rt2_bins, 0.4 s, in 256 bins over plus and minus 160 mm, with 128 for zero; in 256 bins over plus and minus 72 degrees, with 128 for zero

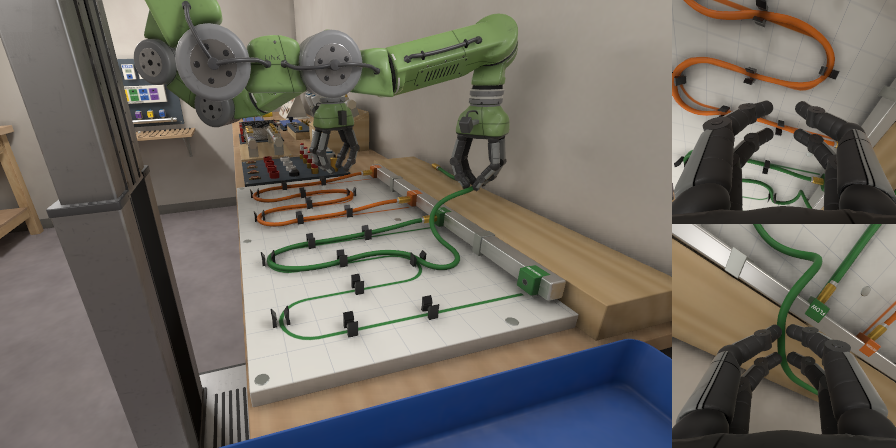R 614 -202 74, 0 1 -100, -56 83 1, 4, tips 18 -10 148, 18 11 148, -18 11 148, -18 -10 148. L 379 30 74, 0 0 -100, 97 26 0, 24, tips 19 20 147, 18 -20 146, -18 -20 147, -18 20 147. Base. Camera 150 -815 299, 24 89 -40, 96 -27 -3

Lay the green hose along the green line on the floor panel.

0 130 32 137 128 128 124 255 128 128 128 128 128 128 128 128 128 128 128 128 128 127 128 128 128 128 207 128 128 128 128 128 128 128 128 128 128 128 128 128 128 128
